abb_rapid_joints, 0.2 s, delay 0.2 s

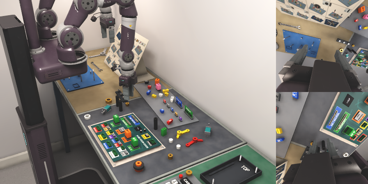R joints 11 32 42 113 4 -7 42, 305 -238 105, 0 -1 -100, -84 -54 1, 34. L joints -7 19 11 119 0 31 7, 388 147 288, 0 0 -100, 0 -100 0, 94. Torso joints 916. Base. Camera -301 -1407 846, 43 76 -48, 86 -51 -3
T_ROB_R: MoveAbsJ [11.0,31.8,42.4,112.6,4.0,-6.6,42.3], vmax, fine, tool0;
T_ROB_R: g_MoveTo 33.7;
T_ROB_L: MoveAbsJ [-7.3,19.0,10.9,119.4,-0.2,30.8,7.4], vmax, fine, tool0;
T_ROB_L: g_MoveTo 94.0;
Set_torso [915.6];
Set_base [0.0,0.0,0.0];

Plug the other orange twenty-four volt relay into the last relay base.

T_ROB_R: MoveAbsJ [-2.5,45.6,24.3,100.2,0.9,9.8,22.9], vmax, fine, tool0;
T_ROB_L: MoveAbsJ [-7.3,17.9,12.5,118.5,0.0,31.1,7.3], vmax, fine, tool0;
Set_base [0.1,0.0,0.0];
